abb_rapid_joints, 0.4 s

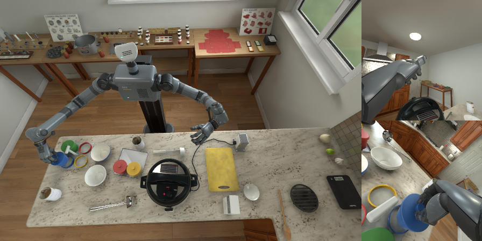R joints 14 57 13 80 71 -75 -30, 568 -560 144, 3 1 -100, 94 33 3, 17, tips 17 28 123, 25 62 124, 6 62 125, -13 56 121. L joints -2 59 42 105 130 -61 -6, 506 399 441, 31 -86 -41, -75 5 -66, 0, tips 67 -95 80, 27 -81 105, 6 -85 111, -16 -79 106. Torso joints 782. Base. Camera 899 373 1272, -51 -4 -86, -4 100 -1
T_ROB_R: MoveAbsJ [14.2,56.8,12.5,80.4,70.8,-74.5,-30.1], vmax, fine, tool0;
T_ROB_R: g_MoveTo 16.9;
T_ROB_R: Set_thumb [16.7,28.5,123.4];
T_ROB_R: Set_index [24.8,61.6,124.5];
T_ROB_R: Set_middle [5.6,62.0,124.8];
T_ROB_R: Set_ring [-13.4,55.8,121.2];
T_ROB_L: MoveAbsJ [-1.8,58.9,41.5,104.5,129.7,-61.4,-5.9], vmax, fine, tool0;
T_ROB_L: g_MoveTo 0.0;
T_ROB_L: Set_thumb [67.2,-94.9,79.7];
T_ROB_L: Set_index [27.2,-80.9,105.1];
T_ROB_L: Set_middle [5.6,-84.8,111.0];
T_ROB_L: Set_ring [-15.8,-79.0,105.7];
Set_torso [782.0];
Set_base [0.0,0.0,0.0];

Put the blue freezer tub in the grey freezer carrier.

T_ROB_R: MoveAbsJ [11.6,54.9,12.3,81.4,69.8,-72.2,-30.7], vmax, fine, tool0;
T_ROB_R: g_MoveTo 1.9;
T_ROB_R: Set_thumb [19.7,46.9,118.2];
T_ROB_R: Set_index [23.8,49.9,120.7];
T_ROB_R: Set_middle [5.6,56.2,122.6];
T_ROB_R: Set_ring [-13.0,55.8,121.3];
T_ROB_L: Set_index [27.2,-80.5,104.3];
T_ROB_L: Set_middle [5.6,-84.7,110.3];
T_ROB_L: Set_ring [-15.7,-78.4,105.9];
